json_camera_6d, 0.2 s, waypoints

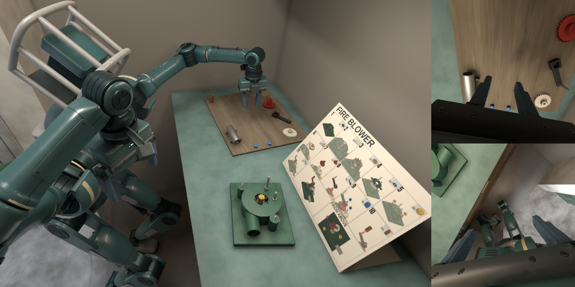R -178 72 563, -1 74 67, -52 57 -64, 110. L 149 -169 1113, 0 75 66, 99 -9 11, 44. Base. Camera 733, 1 -75 -67
{"right": {"position": [-0.178, 0.072, 0.563], "rotation": [0.857, 0.352, -0.376, -0.515, 0.568, -0.642], "gripper": 0.110}, "left": {"position": [0.149, -0.169, 1.113], "rotation": [-0.141, -0.653, 0.744, 0.990, -0.094, 0.105], "gripper": 0.044}, "base": [0.000, 0.000, 0.000]}

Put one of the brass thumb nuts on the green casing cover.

{"right": {"position": [-0.178, 0.072, 0.563], "rotation": [0.860, 0.350, -0.371, -0.510, 0.568, -0.646], "gripper": 0.110}, "left": {"position": [0.152, -0.202, 1.166], "rotation": [-0.471, -0.583, 0.662, 0.882, -0.314, 0.351], "gripper": 0.044}, "base": [-0.001, 0.000, 0.000]}
